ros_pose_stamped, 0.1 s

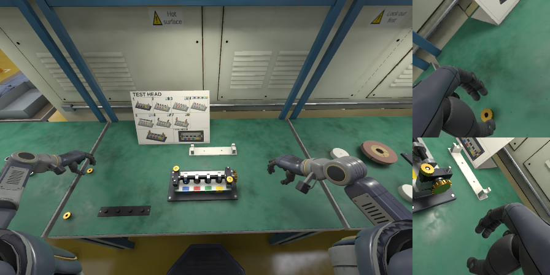R 387 -290 152, 0 -1 -100, 86 51 0, 40, tips 15 19 124, 23 74 125, 7 74 125, -10 40 66, -22 40 60. L 494 569 57, 0 -1 -100, -95 31 0, 40, tips 15 -20 124, 24 -75 126, 6 -74 126, -10 -40 66, -22 -40 59. Base. Camera 110 -1 710, 66 -1 -75, -2 -100 0
right_pose: {position: {x: 0.3871, y: -0.2903, z: 0.1525}, orientation: {x: 0.497, y: 0.868, z: -0.003, w: 0.001}}
right_gripper: {position: 0.0398}
right_thumb: {thumb_x: 0.0149, thumb_y: 0.0193, thumb_z: 0.1244}
right_index: {index_x: 0.0234, index_y: 0.0741, index_z: 0.1250}
right_middle: {middle_x: 0.0066, middle_y: 0.0742, middle_z: 0.1254}
right_ring: {ring_x: -0.0097, ring_y: 0.0404, ring_z: 0.0661}
right_little: {little_x: -0.0216, little_y: 0.0396, little_z: 0.0595}
left_pose: {position: {x: 0.4944, y: 0.5686, z: 0.0573}, orientation: {x: 0.588, y: -0.809, z: 0.003, w: 0.003}}
left_gripper: {position: 0.0399}
left_thumb: {thumb_x: 0.0150, thumb_y: -0.0196, thumb_z: 0.1244}
left_index: {index_x: 0.0240, index_y: -0.0746, index_z: 0.1257}
left_middle: {middle_x: 0.0060, middle_y: -0.0744, middle_z: 0.1255}
left_ring: {ring_x: -0.0097, ring_y: -0.0404, ring_z: 0.0662}
left_little: {little_x: -0.0218, little_y: -0.0395, little_z: 0.0590}
base: {forward: 0.0000, left: 0.0000, turn_left: 0.000}

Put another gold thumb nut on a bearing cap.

right_pose: {position: {x: 0.3871, y: -0.2904, z: 0.1527}, orientation: {x: 0.497, y: 0.868, z: -0.003, w: 0.000}}
right_gripper: {position: 0.0402}
right_thumb: {thumb_x: 0.0150, thumb_y: 0.0188, thumb_z: 0.1244}
right_index: {index_x: 0.0234, index_y: 0.0741, index_z: 0.1249}
right_middle: {middle_x: 0.0066, middle_y: 0.0743, middle_z: 0.1253}
right_ring: {ring_x: -0.0098, ring_y: 0.0404, ring_z: 0.0662}
right_little: {little_x: -0.0214, little_y: 0.0396, little_z: 0.0595}
left_pose: {position: {x: 0.4967, y: 0.5873, z: 0.0473}, orientation: {x: 0.640, y: -0.769, z: -0.001, w: 0.001}}
left_gripper: {position: 0.0398}
left_thumb: {thumb_x: 0.0151, thumb_y: -0.0194, thumb_z: 0.1244}
left_index: {index_x: 0.0239, index_y: -0.0746, index_z: 0.1257}
left_middle: {middle_x: 0.0059, middle_y: -0.0738, middle_z: 0.1255}
left_ring: {ring_x: -0.0097, ring_y: -0.0404, ring_z: 0.0663}
left_little: {little_x: -0.0217, little_y: -0.0395, little_z: 0.0590}
base: {forward: -0.0002, left: 0.0000, turn_left: 0.000}
